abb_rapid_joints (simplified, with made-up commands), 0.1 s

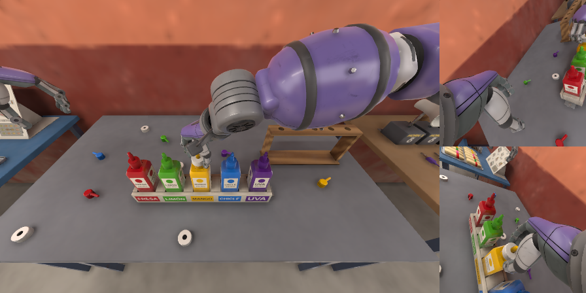R joints 135 26 -105 122 66 -55 62, 434 57 189, 0 -1 -100, 72 70 -1, 43, tips 15 17 124, 24 75 125, 7 76 125, -10 40 66. L joints 114 83 -65 88 104 -77 -24, 491 436 287, 0 0 -100, -86 50 0, 65, tips 15 -7 125, 21 -86 126, 4 -87 126, -12 -86 121. Torso joints 409. Base. Head 0 45. Camera 175 0 492, 71 0 -71, 0 -100 0
T_ROB_R: MoveAbsJ [135.2,26.2,-105.2,121.6,66.3,-54.8,62.4], v10, fine, tool0;
T_ROB_R: g_MoveTo 43.2;
T_ROB_R: Set_thumb [15.0,17.4,124.2];
T_ROB_R: Set_index [23.5,75.3,125.2];
T_ROB_R: Set_middle [6.7,76.0,125.4];
T_ROB_R: Set_ring [-9.7,40.2,65.5];
T_ROB_L: MoveAbsJ [113.8,82.5,-64.7,88.3,103.8,-77.0,-23.6], v10, fine, tool0;
T_ROB_L: g_MoveTo 64.8;
T_ROB_L: Set_thumb [15.3,-6.7,124.6];
T_ROB_L: Set_index [21.4,-86.3,125.7];
T_ROB_L: Set_middle [3.8,-86.7,125.7];
T_ROB_L: Set_ring [-12.5,-86.5,121.1];
Set_torso [409.0];
Set_base [0.0,0.0,0.0];
Set_head [0.0,45.0];

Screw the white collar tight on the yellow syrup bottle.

T_ROB_R: MoveAbsJ [133.5,29.3,-104.8,116.1,82.9,-43.8,27.3], v300, fine, tool0;
T_ROB_R: g_MoveTo 43.0;
T_ROB_R: Set_thumb [15.2,17.5,124.2];
T_ROB_R: Set_index [23.6,74.8,125.2];
T_ROB_R: Set_middle [6.7,75.7,125.0];
T_ROB_R: Set_ring [-9.8,40.5,65.3];
T_ROB_L: MoveAbsJ [113.8,82.5,-64.7,88.3,103.7,-77.1,-23.6], v10, fine, tool0;
T_ROB_L: g_MoveTo 64.9;
T_ROB_L: Set_index [21.4,-87.0,125.7];
T_ROB_L: Set_middle [3.8,-87.2,125.7];
T_ROB_L: Set_ring [-12.4,-86.7,121.2];
Set_base [-0.2,0.0,0.0];
